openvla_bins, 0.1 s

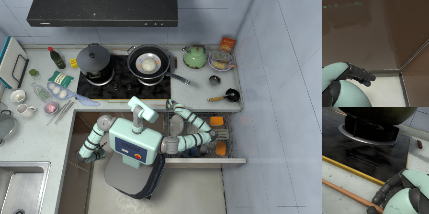R 43 -13 1763, -50 35 79, 2 -91 42, 0, tips 15 30 91, 15 49 92, 5 37 62. L -545 351 1997, 23 -43 87, 83 -39 -41, 81, tips 13 10 103, 18 -89 104, 3 -89 105. Base. Camera 2390, 0 -42 -91

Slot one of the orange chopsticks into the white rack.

128 128 128 131 127 128 0 129 129 128 128 127 128 128 128 128 128 128 128 128 128 128 255 128 128 128 128 128 128 128 128 128 128 128 128
